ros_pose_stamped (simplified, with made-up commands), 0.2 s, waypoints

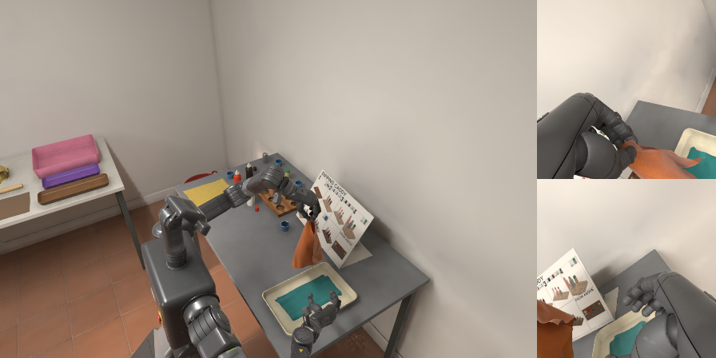R 459 -201 177, 40 88 -26, 91 -42 0, 63, tips 15 8 124, 21 86 125, 4 86 125, -13 86 121, -28 88 109. L 509 -34 409, 15 -10 -98, -81 56 -18, 0, tips 13 -43 123, 21 -55 126, 4 -54 125, -13 -50 122, -28 -52 109. Base. Camera -76 -811 1281, 38 72 -58, 87 -49 -2
right_pose: {position: {x: 0.4587, y: -0.2007, z: 0.1766}, orientation: {x: -0.667, y: -0.428, z: -0.513, w: 0.329}}
right_gripper: {position: 0.0628}
right_thumb: {thumb_x: 0.0146, thumb_y: 0.0079, thumb_z: 0.1241}
right_index: {index_x: 0.0214, index_y: 0.0859, index_z: 0.1252}
right_middle: {middle_x: 0.0038, middle_y: 0.0857, middle_z: 0.1254}
right_ring: {ring_x: -0.0128, ring_y: 0.0864, ring_z: 0.1213}
right_little: {little_x: -0.0279, little_y: 0.0882, little_z: 0.1093}
left_pose: {position: {x: 0.5088, y: -0.0344, z: 0.4088}, orientation: {x: -0.461, y: 0.883, z: -0.079, w: 0.043}}
left_gripper: {position: 0.0000}
left_thumb: {thumb_x: 0.0135, thumb_y: -0.0433, thumb_z: 0.1226}
left_index: {index_x: 0.0205, index_y: -0.0551, index_z: 0.1256}
left_middle: {middle_x: 0.0043, middle_y: -0.0542, middle_z: 0.1247}
left_ring: {ring_x: -0.0126, ring_y: -0.0500, ring_z: 0.1218}
left_little: {little_x: -0.0275, little_y: -0.0516, little_z: 0.1092}
base: {forward: 0.0000, left: 0.0000, turn_left: 0.000}

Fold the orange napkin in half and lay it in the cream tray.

right_pose: {position: {x: 0.4587, y: -0.2008, z: 0.1764}, orientation: {x: -0.667, y: -0.428, z: -0.513, w: 0.330}}
right_gripper: {position: 0.0629}
right_thumb: {thumb_x: 0.0146, thumb_y: 0.0081, thumb_z: 0.1240}
right_index: {index_x: 0.0214, index_y: 0.0853, index_z: 0.1252}
right_middle: {middle_x: 0.0038, middle_y: 0.0860, middle_z: 0.1254}
right_ring: {ring_x: -0.0127, ring_y: 0.0861, ring_z: 0.1213}
right_little: {little_x: -0.0278, little_y: 0.0875, little_z: 0.1092}
left_pose: {position: {x: 0.5088, y: -0.0344, z: 0.4087}, orientation: {x: -0.461, y: 0.883, z: -0.079, w: 0.043}}
left_thumb: {thumb_x: 0.0163, thumb_y: -0.0555, thumb_z: 0.1177}
left_index: {index_x: 0.0199, index_y: -0.0450, index_z: 0.1217}
left_middle: {middle_x: 0.0045, middle_y: -0.0505, middle_z: 0.1228}
left_ring: {ring_x: -0.0126, ring_y: -0.0498, ring_z: 0.1217}
left_little: {little_x: -0.0274, little_y: -0.0515, little_z: 0.1092}
base: {forward: 0.0000, left: 0.0001, turn_left: 0.000}
